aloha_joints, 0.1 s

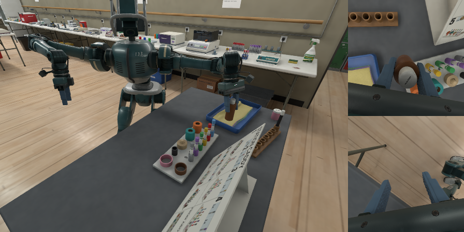R joints 127 57 -117 117 -79 80 -54, 428 -243 913, 18 0 -98, -92 -35 -17, 60. L joints 79 79 -56 84 75 -99 34, 456 562 940, 24 15 -96, 54 -84 0, 37. Torso joints 256. Base. Camera 1152 364 1333, -84 -7 -55, -9 100 1
[1.374, 1.372, -0.981, 1.470, 1.314, -1.728, 0.590, 0.34, 2.216, 0.989, -2.045, 2.046, -1.378, 1.389, -0.949, 0.55, 0.256, 0.000, 0.000, 0.000]

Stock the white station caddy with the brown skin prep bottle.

[1.393, 1.253, -0.979, 1.435, 1.279, -1.746, 0.581, 0.32, 2.216, 0.990, -2.045, 2.046, -1.378, 1.389, -0.950, 0.55, 0.256, 0.000, 0.000, 0.000]
